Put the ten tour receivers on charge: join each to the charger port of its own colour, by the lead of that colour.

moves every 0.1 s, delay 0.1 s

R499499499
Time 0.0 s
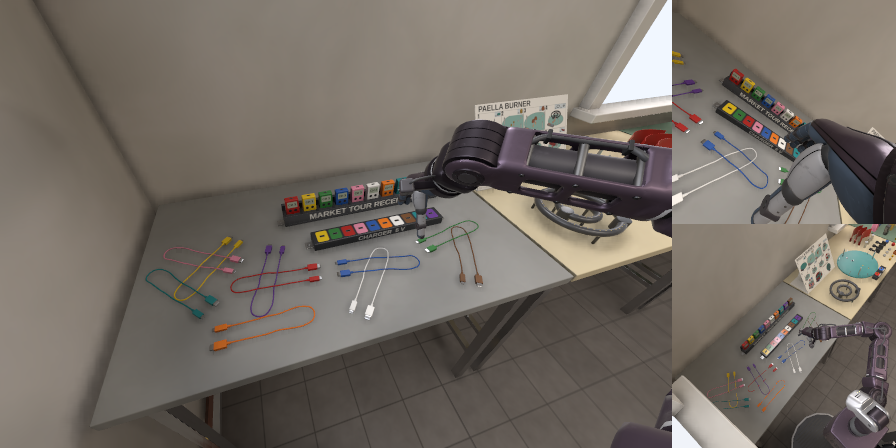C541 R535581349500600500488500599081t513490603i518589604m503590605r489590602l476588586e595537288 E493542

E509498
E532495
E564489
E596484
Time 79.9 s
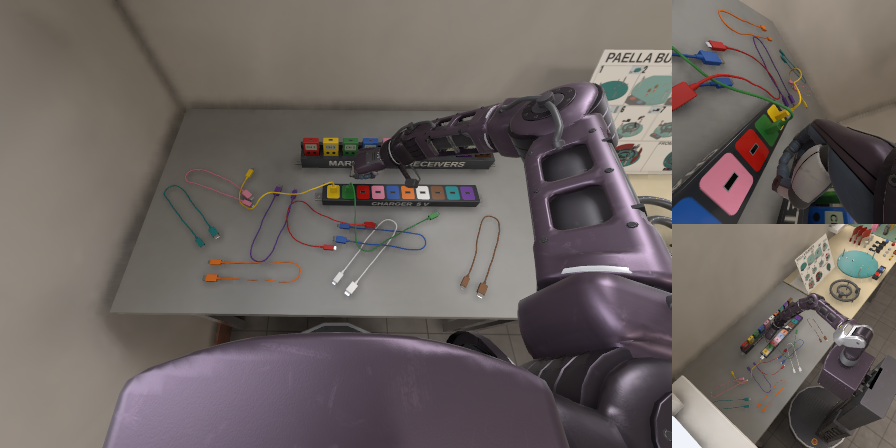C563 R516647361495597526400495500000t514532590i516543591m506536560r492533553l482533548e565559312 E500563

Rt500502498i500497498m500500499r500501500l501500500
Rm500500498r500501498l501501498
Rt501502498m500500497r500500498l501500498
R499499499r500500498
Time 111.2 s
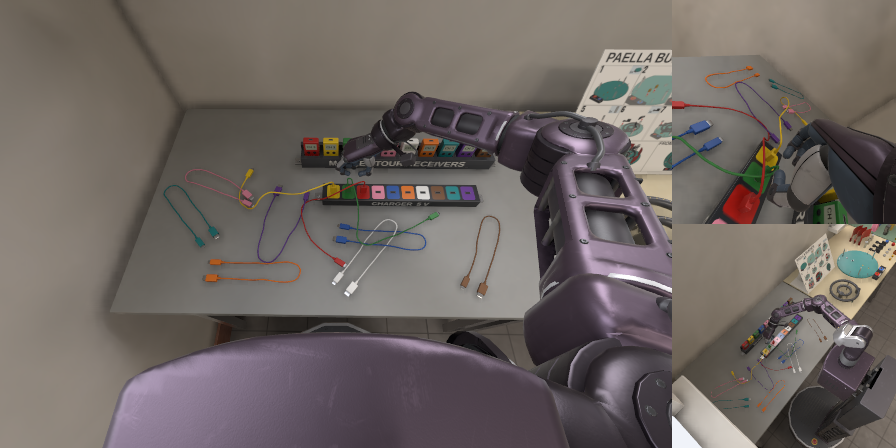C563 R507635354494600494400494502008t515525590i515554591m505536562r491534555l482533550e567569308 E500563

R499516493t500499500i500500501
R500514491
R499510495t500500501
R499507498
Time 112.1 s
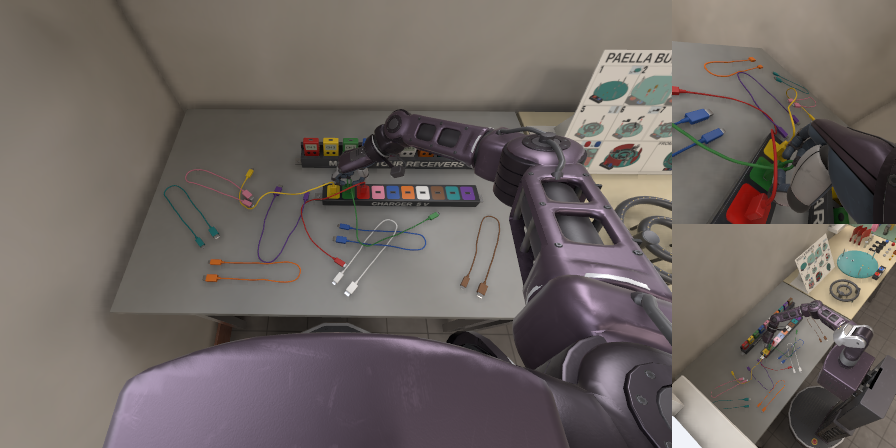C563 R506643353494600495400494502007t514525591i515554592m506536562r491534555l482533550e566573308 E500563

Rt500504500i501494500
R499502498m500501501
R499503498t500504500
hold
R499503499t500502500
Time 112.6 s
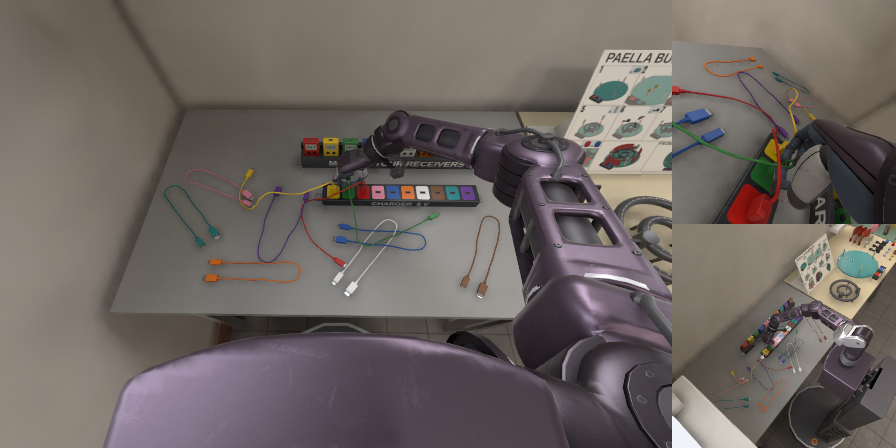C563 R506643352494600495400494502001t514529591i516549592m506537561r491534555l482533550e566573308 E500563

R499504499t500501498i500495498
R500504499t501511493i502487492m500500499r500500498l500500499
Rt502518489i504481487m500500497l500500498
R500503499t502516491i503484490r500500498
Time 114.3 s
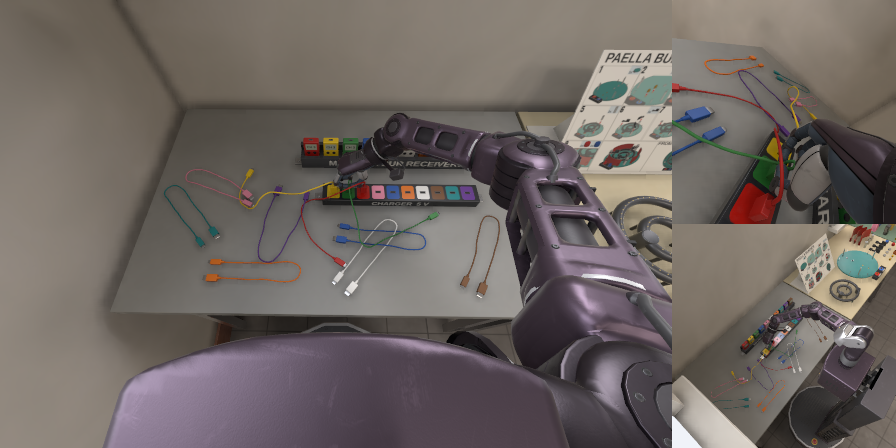C563 R506645352494600495400494502000t515530589i517546591m506537554r492535549l482534544e565574308 E500563

R500498500t499491502i498512501m500499508
R499497499t499491502i498508501m499500507r500500502l500500503
R500496499t499492501i499503500m499502507l500500501
R501496499t499493501i499501500r500500502l500500501
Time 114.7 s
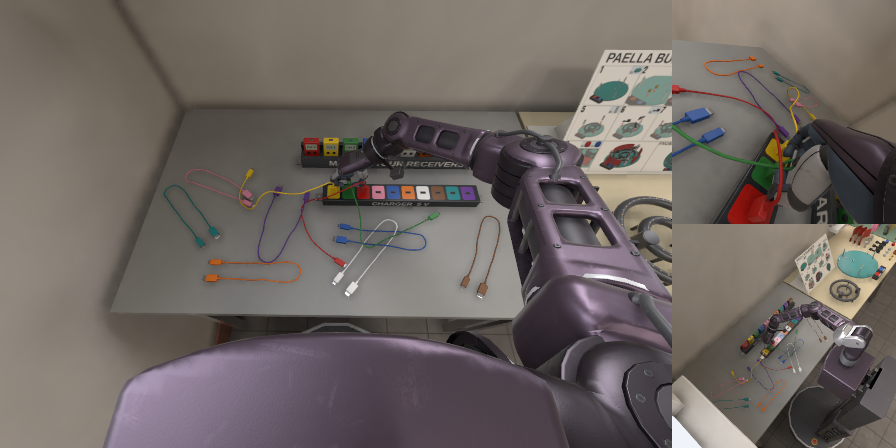C563 R506644352494600495400494502010t514524590i515557592m505536562r492534554l482533549e566574307 E500563

R501493499t500494501
R500486499t500494501
R499477499e508483502
R499469494502500500500i500499500m500500499e515475501
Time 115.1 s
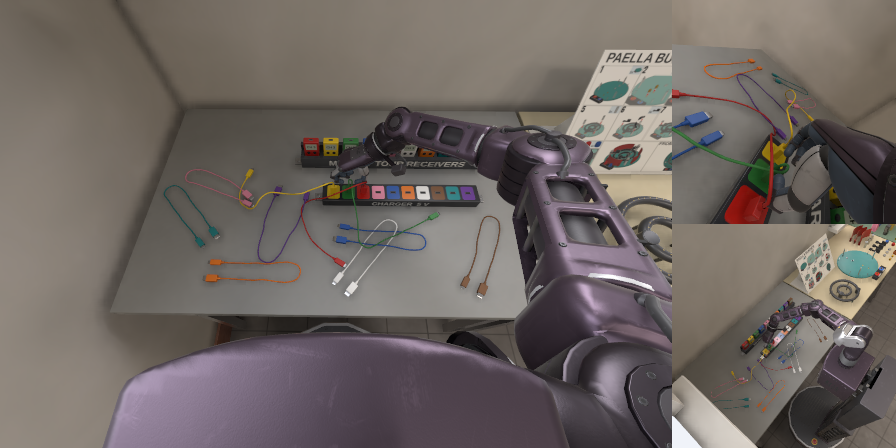C563 R507640352494600495400494502016t513519591i514558592m505537565r492534555l482533550e567572307 E500563

R499466487503500499500t501501500
R499469477504500499500t501504500m500500498
R499476473503500500500t500505500m500500498
R499486481
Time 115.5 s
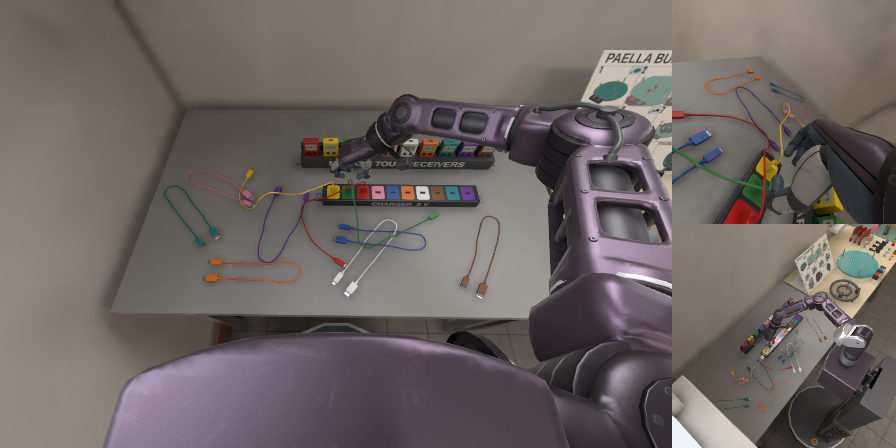C563 R507628347495600499400495502015t514519591i514557592m505537564r492534555l482533550e574562307 E500563

hold
hold
hold
hold
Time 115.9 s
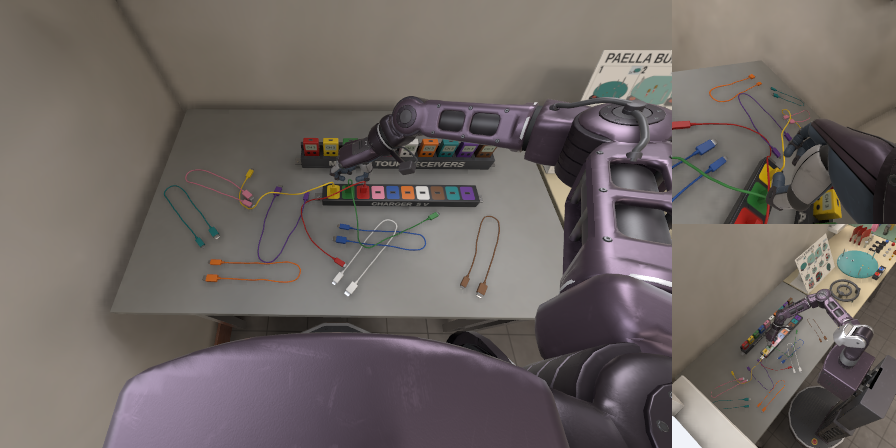C563 R507626344495600500400495502013t514522591i514557592m505537563r492534555l482533550e578559305 E500563

hold
B500501502
B501507513
B503518530
B505528547
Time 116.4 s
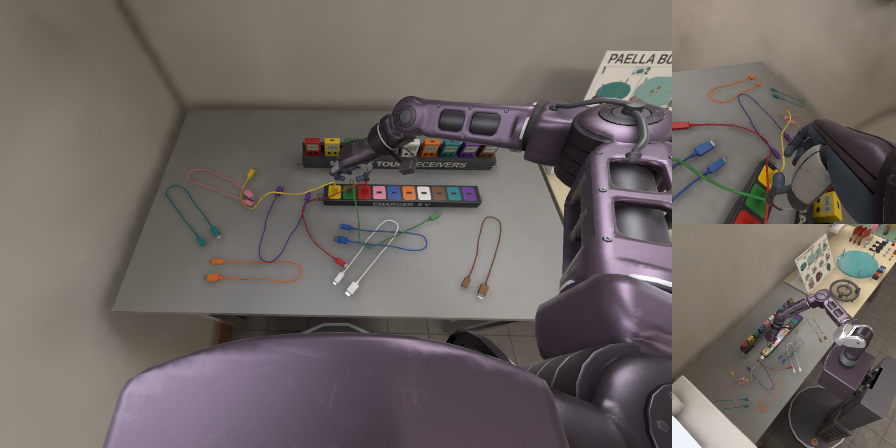C563 R506626344494600500400494502013t514522591i514557592m505537563r492534555l482533550e577559306 E500563

B506533557
B506535560
B505532554
B504525543
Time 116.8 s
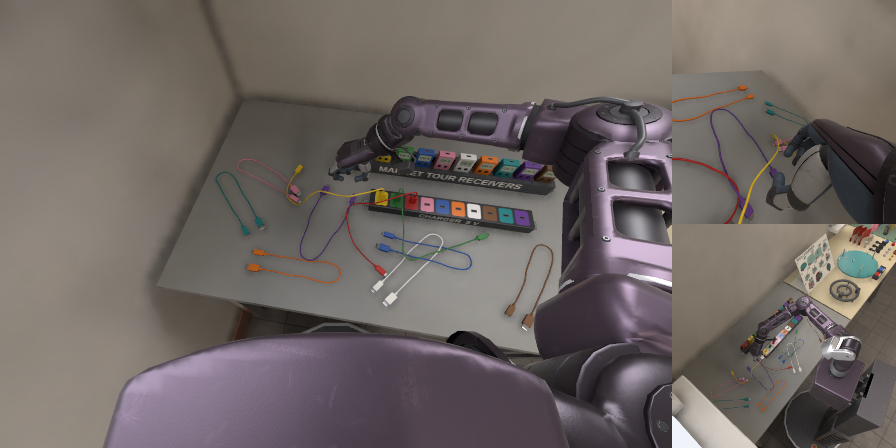C563 R506626343495600499400495502013t514522591i514557592m505537563r492534555l482533550e578559305 E500563

B502514527
hold
hold
hold
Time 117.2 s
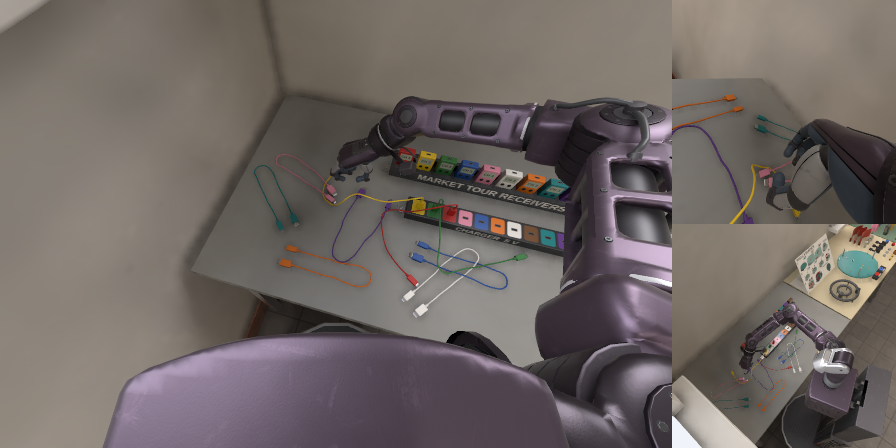C563 R507626343495600499400495502013t514522591i514557592m505537563r492534555l482533550e580559305 E500563

hold
R496500500
hold
hold
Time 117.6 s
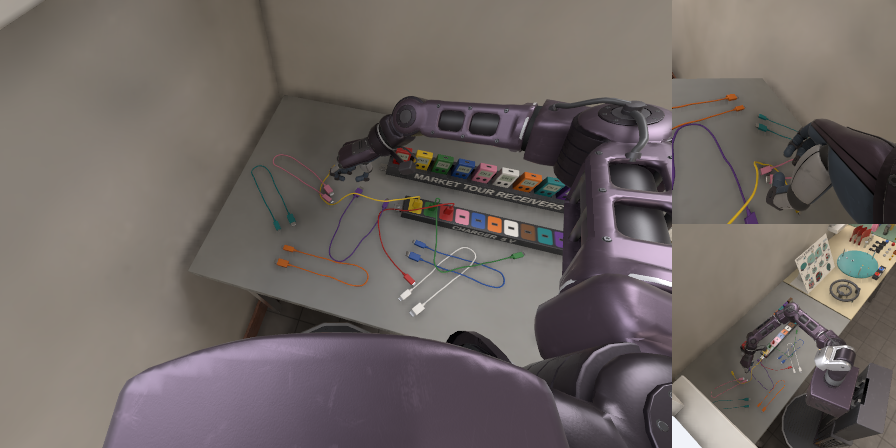C563 R506626344495600499400495502013t514522591i514557592m505537563r492534555l482533550e578559305 E500563

hold
R497504502500510500500t500498500i500502500
R494508506500520499500
R493509506500523499500
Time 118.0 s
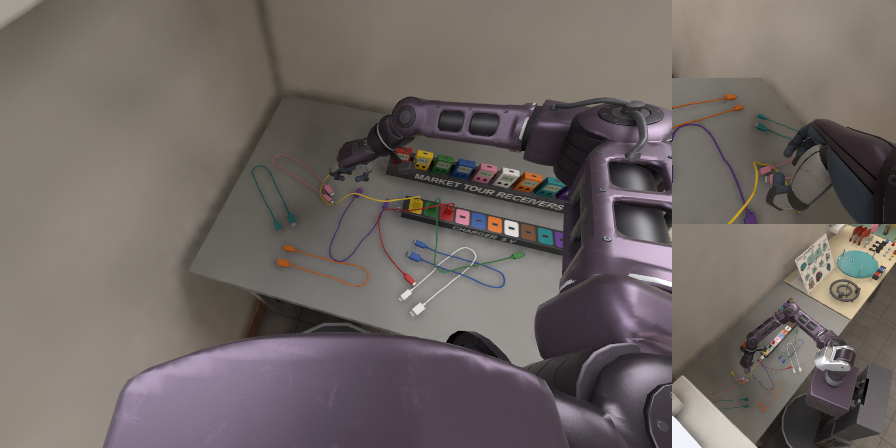C563 R506627344495600500400495506013t514522591i514557592m505537563r492534555l482533550e578559305 E500563

R494506504501521500500
R496505503501519500500e490476508
R497504502500519500500e485474510
R497504501499519500500
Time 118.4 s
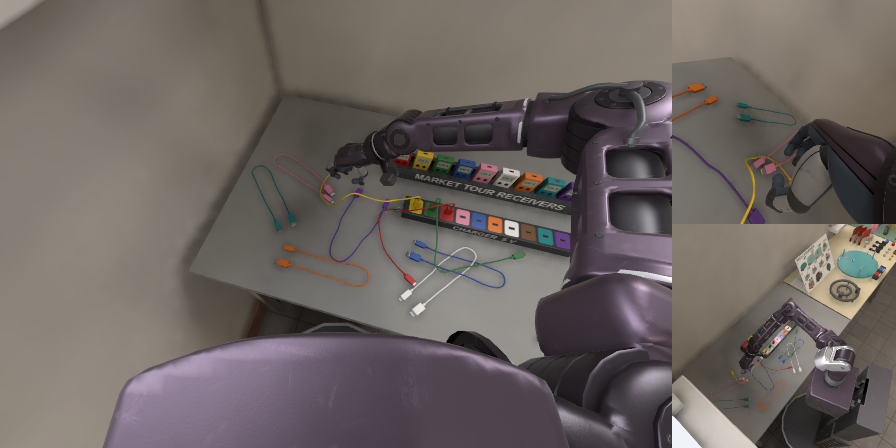C563 R504630347496600502407495537015t514520591i514559592m505537563r492534555l482533550e574550309 E500563

R495504501499521500500
R496504502500522500500e513536490
R498504504501524500500e513541488
R497505505501530500500e504538491
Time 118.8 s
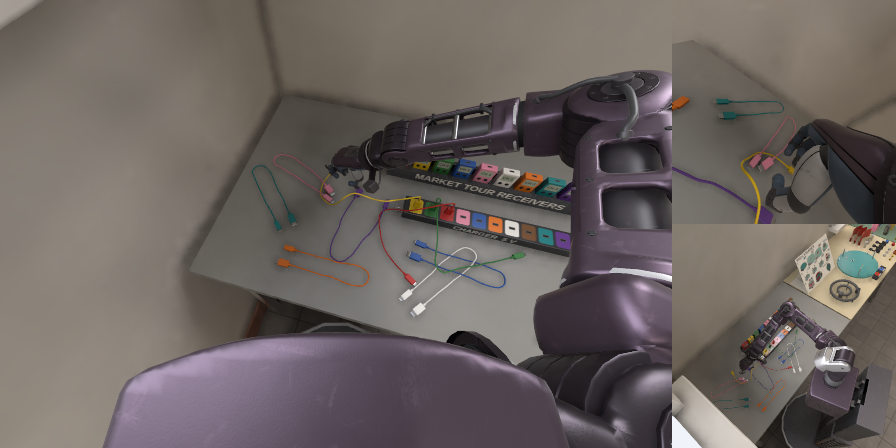C563 R503632347496600502421496562015t514520591i514559592m505537563r492534555l482533550e577559306 E500563

R495507506501536500500
R494508506500540500500
R494508505500542500500
R494508504500542499500e471525504
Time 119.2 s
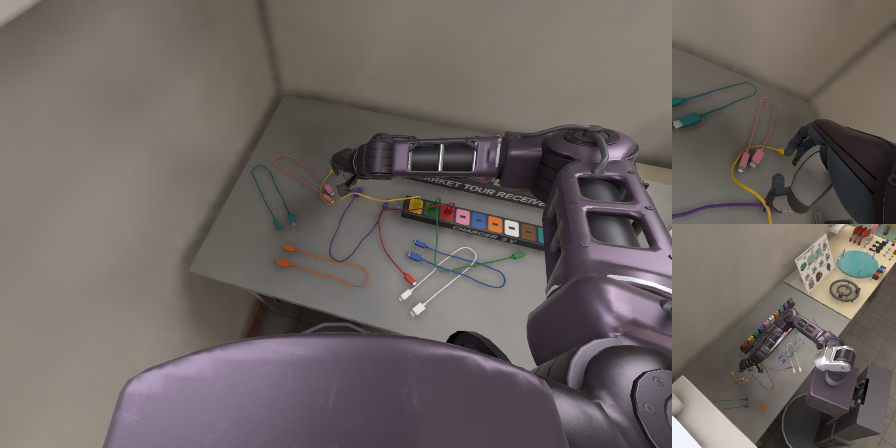C563 R502634350497600503453496588015t514520591i514559592m505537563r492534555l482533550e574569305 E500563

R494509504500542499500e465520507
R494510504500542499500e460507512
R492511503499541500500e451482522
R493510504499541499500e441461527
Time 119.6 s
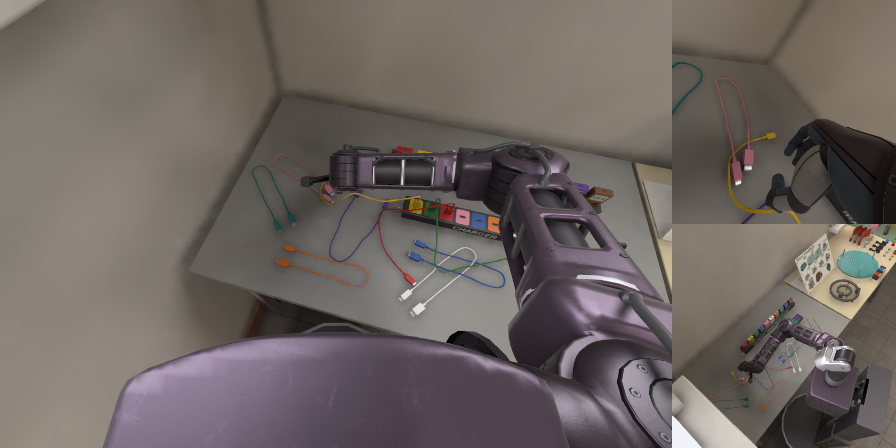C563 R500638352500600503509497600015t514520591i514559592m505537563r492534555l482533550e562577308 E500563

R495509505500542499500e435459522
R496510506501542499500e436473511
R495512505500541500500e443489501
R495514503500530500500e458504496
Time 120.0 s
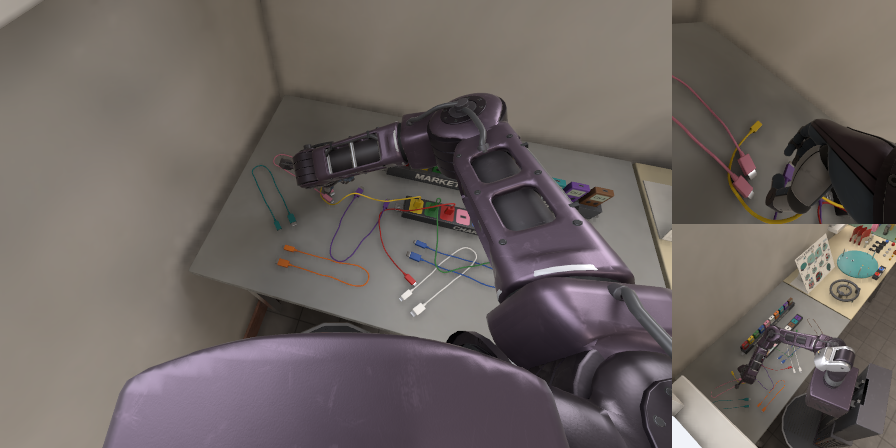C563 R498643353502600502561497579015t514520591i514559592m505537563r492534555l482533550e538564316 E500563

R496515501500517500500e475512494
R499511500500507500500
hold
hold
